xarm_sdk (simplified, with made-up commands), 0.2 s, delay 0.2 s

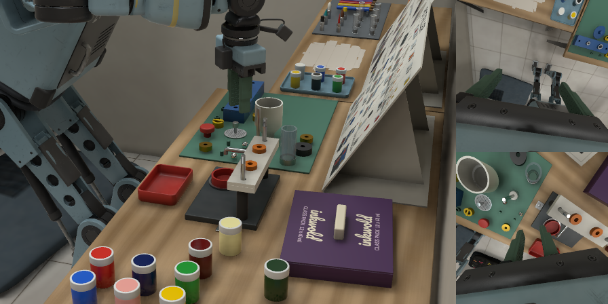R 522 -360 143, 0 -1 -100, 68 -73 0, 30. L 353 238 356, 0 0 -100, 0 -100 0, 110. Camera 849 -1649 703, -23 86 -45, 96 26 1
right.set_servo_cartesian([521.9, -360.1, 143.3, 179.8, 0.3, 42.9])
right.set_gripper_position(229)
left.set_servo_cartesian([352.8, 238.1, 356.0, 180.0, 0.0, 0.0])
left.set_gripper_position(850)

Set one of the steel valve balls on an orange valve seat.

right.set_servo_cartesian([504.3, -335.0, 85.0, 179.6, 0.2, 16.9])
left.set_servo_cartesian([352.8, 238.2, 355.9, 180.0, 0.0, 0.2])
